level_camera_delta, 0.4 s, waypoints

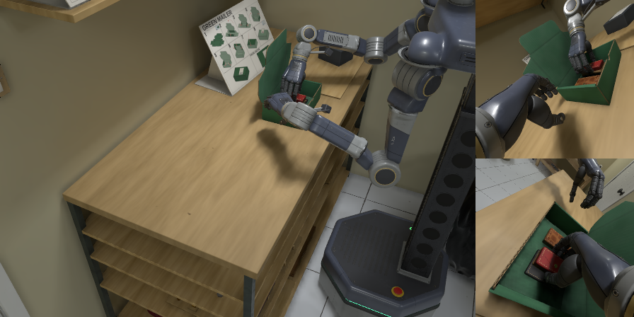R 228 905 1478, -1 100 -1, -41 -2 -91, 42, tips 15 16 124, 20 73 126, 5 73 125, -13 72 122, -27 90 109. L 147 848 1270, -15 87 48, 26 50 -83, 45, tips 15 -17 124, 21 -77 125, 4 -77 125, -13 -78 121, -28 -80 109. Base. Camera 1762, 0 64 77, 100 0 0

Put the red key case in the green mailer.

R500499500500500500505t500498500i500503500m500504500r500504500l500499500 L500500500500500500501t500500500i500499500m500500500r500500500l500500500 B500499500
